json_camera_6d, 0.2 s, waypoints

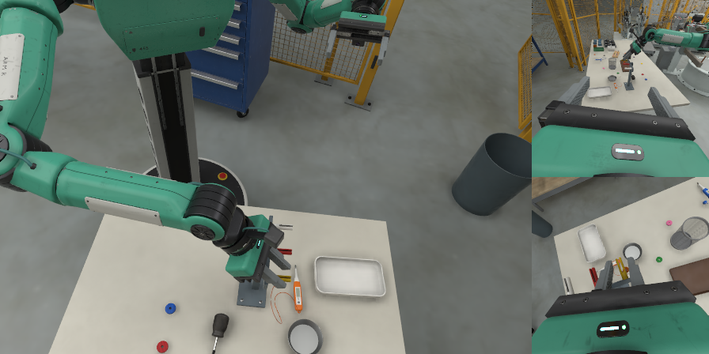R 29 186 703, 57 62 54, -27 76 -59, 28. L 212 -291 876, -28 87 -42, -96 -21 20, 110. Base. Camera 1752, 9 -60 -79
{"right": {"position": [0.029, 0.186, 0.703], "rotation": [0.778, -0.188, -0.600, -0.273, 0.758, -0.592], "gripper": 0.028}, "left": {"position": [0.212, -0.291, 0.876], "rotation": [-0.086, -0.453, -0.887, -0.957, -0.209, 0.199], "gripper": 0.110}, "base": [0.000, 0.000, 0.000]}

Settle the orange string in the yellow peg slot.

{"right": {"position": [0.027, 0.180, 0.698], "rotation": [0.777, -0.188, -0.600, -0.273, 0.758, -0.592], "gripper": 0.028}, "left": {"position": [0.212, -0.291, 0.876], "rotation": [-0.086, -0.453, -0.888, -0.957, -0.209, 0.199], "gripper": 0.110}, "base": [0.000, 0.000, 0.000]}
